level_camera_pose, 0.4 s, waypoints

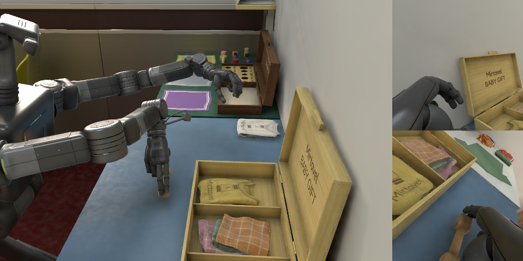R -107 712 1018, 7 100 0, 5 0 -100, 96, tips 15 -14 123, 22 126 113, 3 125 121, -10 40 66, -21 39 60. L 112 531 1253, 16 63 -76, -76 57 31, 37, tips 15 -21 124, 24 -73 125, 6 -73 125, -10 -41 66, -21 -39 60. Base. Camera 1561, -1 47 88, 100 1 0
R473678505507600500505500400096t500500500i500500500m500500500r500500500l500500500 L528633563516563424424557531037t500500500i500500500m500500500r500500500l500500500 B500500500

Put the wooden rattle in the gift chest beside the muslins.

R471674490507600502526500403096t500513503i499495503m500491504 Lr500501500l500500499
